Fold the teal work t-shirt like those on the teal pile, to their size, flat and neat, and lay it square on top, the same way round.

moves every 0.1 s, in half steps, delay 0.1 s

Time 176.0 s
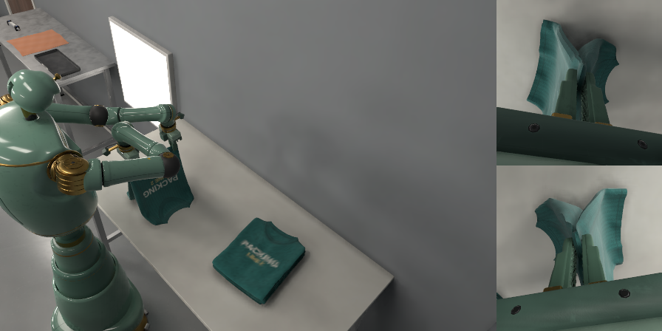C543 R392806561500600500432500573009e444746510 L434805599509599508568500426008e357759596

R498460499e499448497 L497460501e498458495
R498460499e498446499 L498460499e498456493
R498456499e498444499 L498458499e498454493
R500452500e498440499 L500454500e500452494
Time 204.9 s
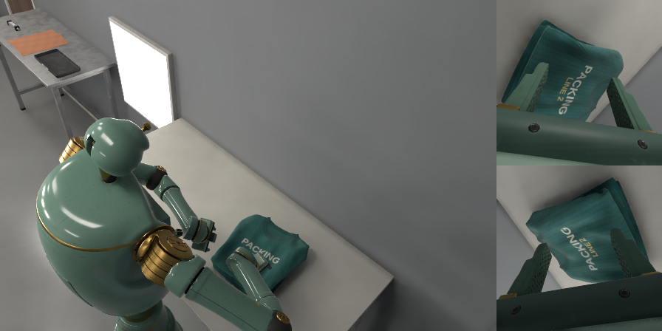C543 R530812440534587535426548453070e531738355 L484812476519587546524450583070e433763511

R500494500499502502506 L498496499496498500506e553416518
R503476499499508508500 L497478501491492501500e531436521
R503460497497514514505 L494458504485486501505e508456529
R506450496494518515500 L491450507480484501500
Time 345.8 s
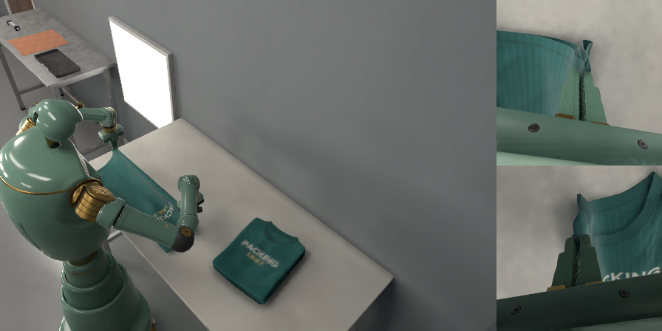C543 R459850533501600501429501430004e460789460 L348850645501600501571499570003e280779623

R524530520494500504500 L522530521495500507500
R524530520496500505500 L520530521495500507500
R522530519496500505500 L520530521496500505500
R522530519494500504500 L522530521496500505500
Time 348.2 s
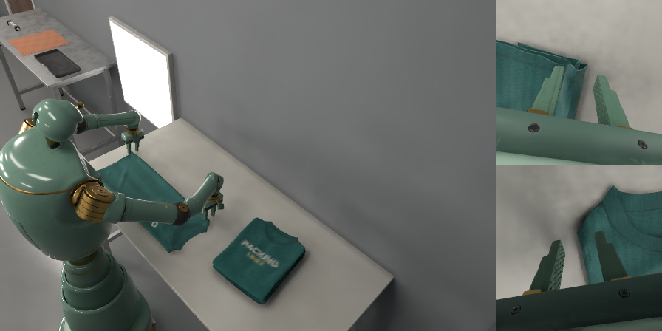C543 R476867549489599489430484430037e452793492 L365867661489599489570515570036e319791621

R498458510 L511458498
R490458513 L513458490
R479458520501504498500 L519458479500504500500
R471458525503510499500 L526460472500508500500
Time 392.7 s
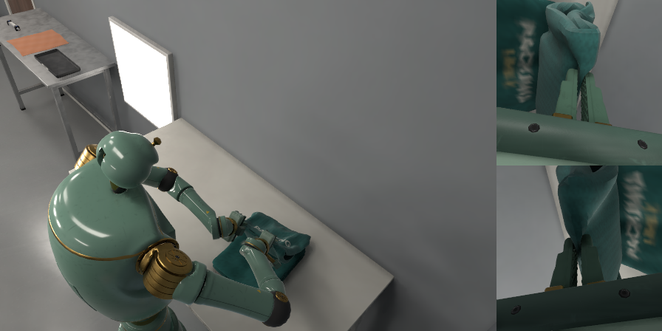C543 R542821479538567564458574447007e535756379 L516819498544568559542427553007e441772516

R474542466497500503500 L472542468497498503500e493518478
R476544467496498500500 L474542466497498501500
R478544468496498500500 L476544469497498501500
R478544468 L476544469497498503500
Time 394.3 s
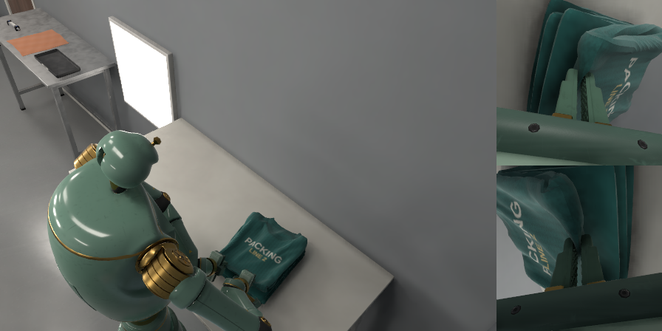C543 R525854457535572559459569440007e523771368 L498853475542573555540431560007e434786498

hold
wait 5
L499500502
R500504500 L500504500
R499506502500500500514 L502508501500500500514
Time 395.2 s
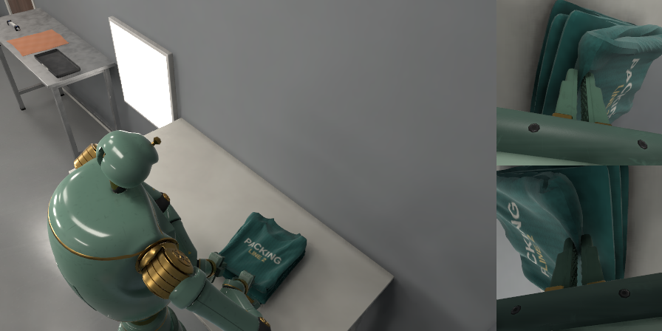C543 R525855456535573559459569440007e523771368 L498854474542573554541431560007e433786497

R500502504 L503504503
R502496507500500500516 L504496506500500500517
R505490510 L505490508
R503492508 L505488508
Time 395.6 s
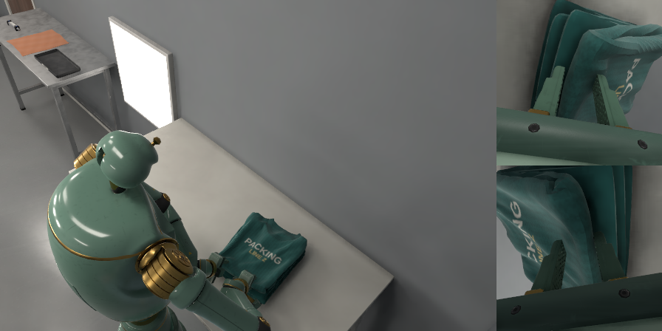C543 R525855457535573559460569440036e523771369 L498854475542573554541431560037e434786497

R497490501 L500490500
R488494487 L492494488
R478492474 L482496476
R476488467500502500506 L477492472500498500504
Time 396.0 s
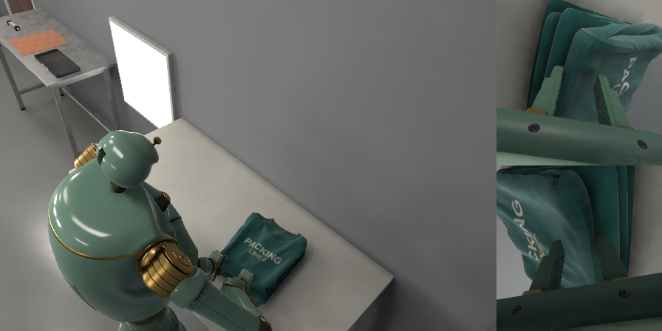C543 R524853457535573559459569439037e523771368 L498853475542573554541432561037e433786498

R486480471498506506500 L476484478496496500500e487508499
R501474477496512511505 L479474488491492501504e487506512
R514464480495516513500 L476466501487490501500e479506522
R519458478492518514503 L471460508486488503504
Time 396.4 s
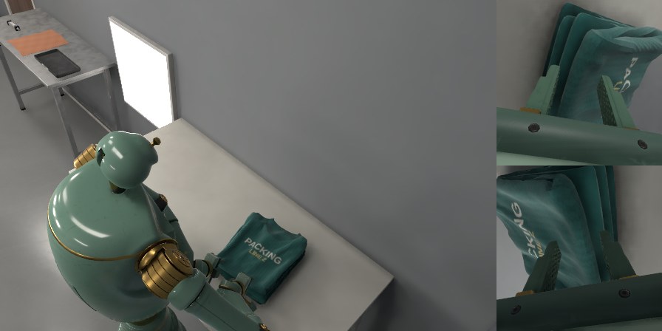C543 R522850451535575556454566440046e523769363 L494849470540575553539434564045e431788497

R520454476492518514500 L471456514486488503500
R518454477494518515504 L472454517486488503504
R515454482495518513500 L476454518486488503500
R516456487493518512503 L478456517486486503503
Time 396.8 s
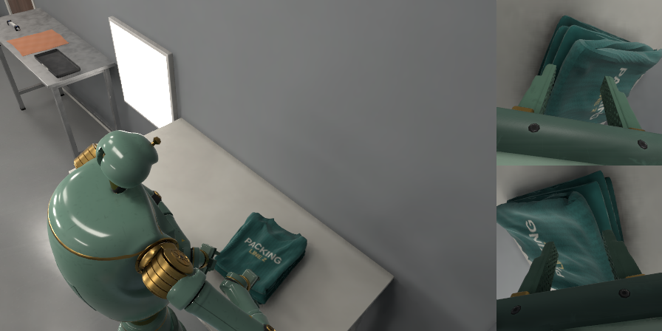C543 R526840446534581548440558444053e527762358 L488841472535581547535442574053e424790503

R515456489492518514500 L481456516484486502500e474508511
R513456488494518515504e519466496 L481456516484486502504e476506508
R515454489494518515500 L482454519486488503500
R515456489494518515503 L484454519486488503504
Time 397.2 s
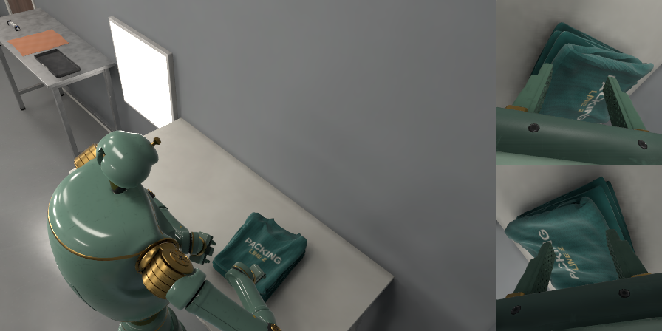C543 R529831443531586540428549450060e530756357 L484831476529587540529452583060e418791505

R514456491494518515500 L486454520486488503500
R514454492492516514504 L486454520486486503503
R515452495492516514500 L485454522486486503500e479514470
R515456495495516513500 L488456521486488503500e484512468
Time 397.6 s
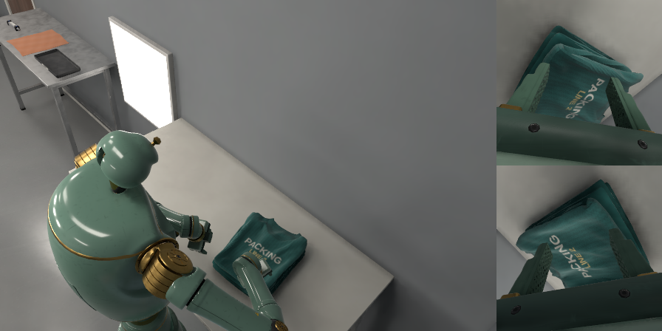C543 R532822441526591532418539458067e532749356 L481821480524591533522462590067e412794502

R510472497496512509500 L495472513491492501500e503500499
Le521484540
L502498501e533470571
Le540458578
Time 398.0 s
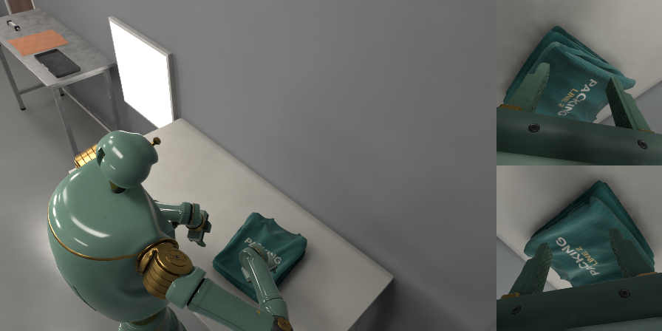C543 R534816440523593528412532464067e534746356 L479815482521594528517468593067e412794503

Le544450579
Le547442576
L501500498e550436569
Le551430561
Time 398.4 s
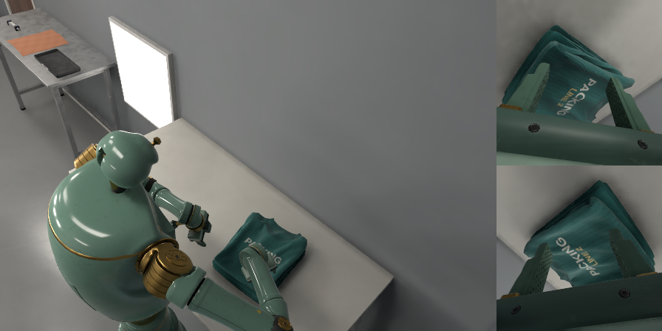C543 R534816440523593528412532464067e534746356 L479815482521593529517468593067e421784519

Le550426554
L500500500498502499500e551422546
R498500499500500500503 L501500498498502499504e552420537
R503488499499504504500 L498486506495498502500e536430533
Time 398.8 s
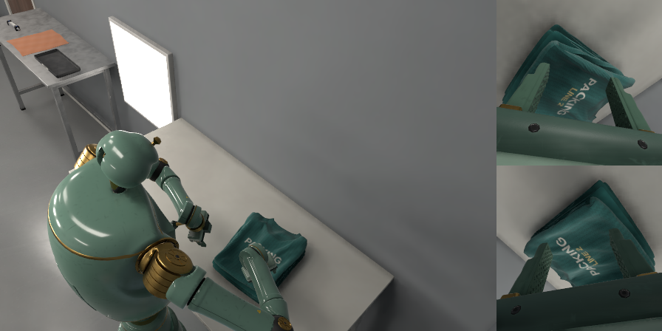C543 R534816440523593528412532464067e534746356 L479816483521593529517468593067e431769529

R510468497496510509504 L494466515488492504503e508448535
R514454497495516513500 L491454522484488502500
R515452499493518512503 L492452527484488502504
R514452501492518514500 L494452528484488502500
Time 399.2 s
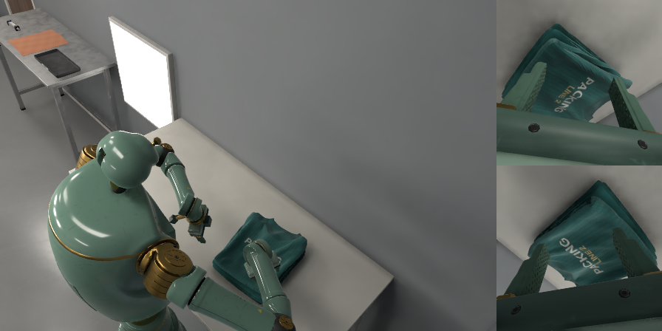C543 R536811440519595524409526469074e535743357 L478810485519595523513474596074e434758537

R516452502494518515504 L496452526483488504503
R516450504494518515500 L500452528486488503500
R514450503492518514503 L500452528486488503503
R513450505492516514500 L499454530486490503500
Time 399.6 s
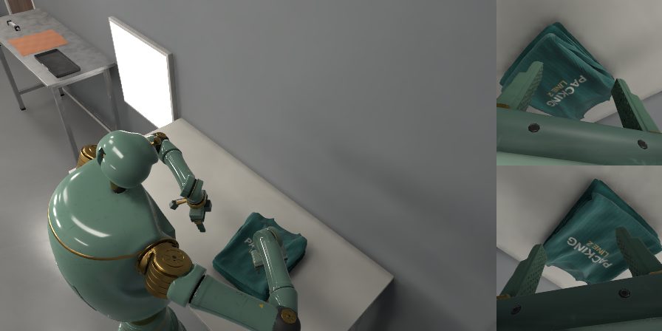C543 R539801440512598518403516480081e537737359 L477800491516598514505485599081e429750544

R513450510494516515500 L499454530486490503500
R511454511495516513500 L502458527486490503500
R510460508496514511503 L503464525489490502504
R509468505496510509500 L503472520493494502500e483490511
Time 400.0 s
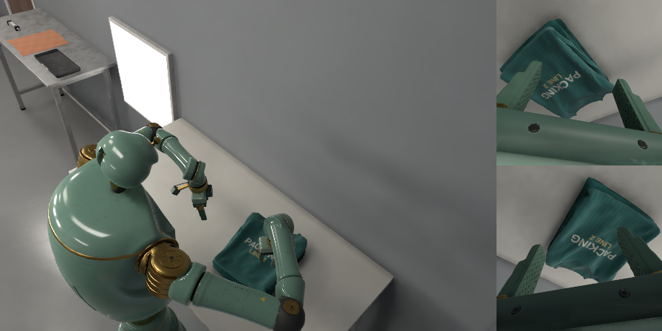C543 R542791442504599512400505491084e540732363 L478790497513599505498495600084e424744549

R507476505497508507500 L501478513496496500500
R503484503 L501486509496496500500
L500494504497498501500
hold
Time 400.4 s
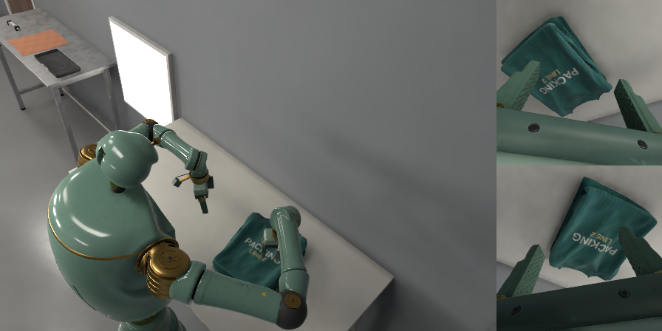C543 R544786443499600510400500497087e541729365 L478786500512599500494500600088e421742551

R500500500
hold
hold
L498502499
R500510500500502500500e502508501 L498510499e504486506
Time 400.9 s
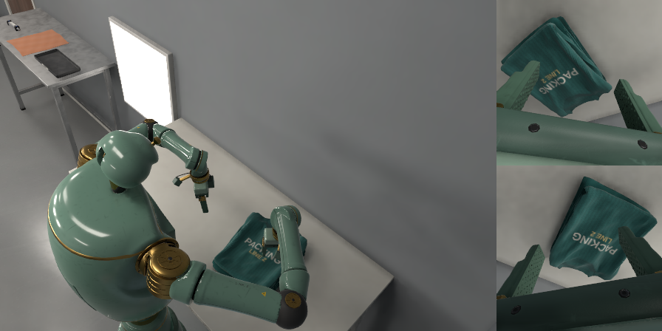C543 R544785443500600510400500497087e541729365 L478786500512599500494501600088e421742551

R500524500e502522501 L498524499e506480511
R500540500e502540501 L500538500e508490512
R500550500e502550501 L501548498e507506509
R499558497e502554501 L500556500e508516507
